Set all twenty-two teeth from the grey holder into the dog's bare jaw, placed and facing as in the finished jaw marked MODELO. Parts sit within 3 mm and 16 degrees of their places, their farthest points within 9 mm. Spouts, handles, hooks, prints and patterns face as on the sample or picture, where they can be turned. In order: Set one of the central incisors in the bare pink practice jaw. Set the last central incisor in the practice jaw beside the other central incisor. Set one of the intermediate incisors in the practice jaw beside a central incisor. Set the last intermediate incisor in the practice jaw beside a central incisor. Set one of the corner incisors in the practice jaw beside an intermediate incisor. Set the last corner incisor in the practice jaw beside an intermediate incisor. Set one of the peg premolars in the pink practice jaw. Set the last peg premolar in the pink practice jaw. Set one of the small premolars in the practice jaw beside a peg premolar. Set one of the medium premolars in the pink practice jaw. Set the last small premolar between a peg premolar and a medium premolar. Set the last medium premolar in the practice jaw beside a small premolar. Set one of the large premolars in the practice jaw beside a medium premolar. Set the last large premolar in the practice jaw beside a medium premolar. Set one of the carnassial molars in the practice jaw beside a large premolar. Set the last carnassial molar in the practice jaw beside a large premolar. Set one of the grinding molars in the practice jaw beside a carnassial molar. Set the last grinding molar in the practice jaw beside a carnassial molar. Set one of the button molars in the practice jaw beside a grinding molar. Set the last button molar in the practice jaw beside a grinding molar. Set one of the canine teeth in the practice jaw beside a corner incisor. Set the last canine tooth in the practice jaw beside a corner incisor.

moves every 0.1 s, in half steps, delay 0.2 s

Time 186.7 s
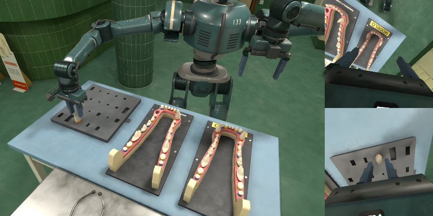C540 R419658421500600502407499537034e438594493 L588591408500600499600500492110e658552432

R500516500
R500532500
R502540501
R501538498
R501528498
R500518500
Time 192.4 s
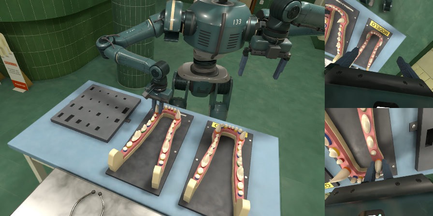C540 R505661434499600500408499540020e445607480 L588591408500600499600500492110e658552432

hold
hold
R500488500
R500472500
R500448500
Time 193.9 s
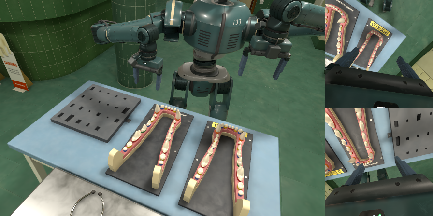C540 R487624436499600500408499540096e438589491 L588591408500600499600500492110e658552432

R462498501
R483500501
hold
R500500500
hold
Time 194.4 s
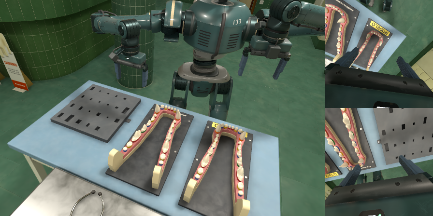C540 R476623437499600501408499540110e437586498 L588591408500600499600500492110e658552432

hold
hold
hold
R501502498
hold
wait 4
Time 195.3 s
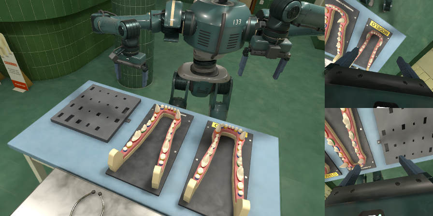C540 R476623437499600501408499540110e437586498 L588591408500600499600500492110e658552432

hold
hold
hold
hold
hold
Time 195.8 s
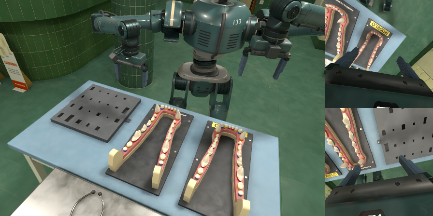C540 R476623437499600501408499540110e437586498 L588591408500600499600500492110e658552432

done
